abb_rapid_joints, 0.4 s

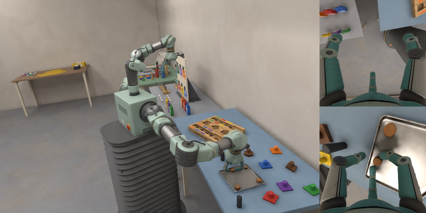R joints 110 104 -117 106 -104 86 -84, 311 -517 845, 18 30 -93, -48 -80 -36, 39, tips 0 -27 147, 24 13 147, -24 13 147. L joints 140 36 -122 68 -103 133 -113, 502 316 1216, 0 0 -100, 0 -100 0, 142, tips 0 82 147, 71 -41 147, -71 -41 147. Torso joints 309. Base. Camera -462 -1268 1648, 42 83 -37, 86 -49 -11
T_ROB_R: MoveAbsJ [109.8,103.8,-116.8,106.4,-103.9,86.0,-83.5], vmax, fine, tool0;
T_ROB_R: g_MoveTo 38.7;
T_ROB_R: Set_thumb [0.0,-27.3,146.6];
T_ROB_R: Set_index [23.9,13.4,146.7];
T_ROB_R: Set_middle [-23.8,13.3,146.7];
T_ROB_L: MoveAbsJ [140.3,35.9,-122.3,68.4,-103.4,133.4,-113.4], vmax, fine, tool0;
T_ROB_L: g_MoveTo 142.1;
T_ROB_L: Set_thumb [0.0,82.0,146.6];
T_ROB_L: Set_index [71.1,-41.1,146.5];
T_ROB_L: Set_middle [-71.1,-41.0,146.5];
Set_torso [309.1];
Set_base [0.0,0.0,0.0];

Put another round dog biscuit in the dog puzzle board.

T_ROB_R: MoveAbsJ [109.7,103.6,-117.2,106.2,-103.7,85.4,-83.5], vmax, fine, tool0;
T_ROB_R: g_MoveTo 29.0;
T_ROB_R: Set_thumb [0.0,-20.8,146.6];
T_ROB_R: Set_index [18.4,10.2,146.6];
T_ROB_R: Set_middle [-18.2,10.1,146.5];
Set_base [0.0,0.1,0.0];
